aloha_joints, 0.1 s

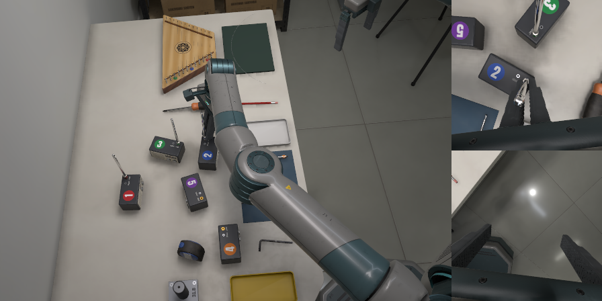R joints 98 39 -83 70 -88 103 -148, 720 -335 213, 0 0 -100, 0 -100 0, 128. L joints 94 10 -106 43 91 -88 -66, 815 191 72, 4 23 -97, 99 -15 0, 9. Torso joints 629. Camera 228 550 1126, 41 -30 -86, -64 -77 -4
[1.634, 0.168, -1.844, 0.745, 1.583, -1.529, -1.147, 0.07, 1.711, 0.675, -1.453, 1.230, -1.538, 1.799, -2.576, 1.00, 0.629]

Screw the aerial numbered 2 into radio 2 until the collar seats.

[1.655, 0.301, -1.842, 1.018, 1.532, -1.402, -1.566, 0.00, 1.709, 0.673, -1.455, 1.227, -1.538, 1.796, -2.577, 1.00, 0.630]
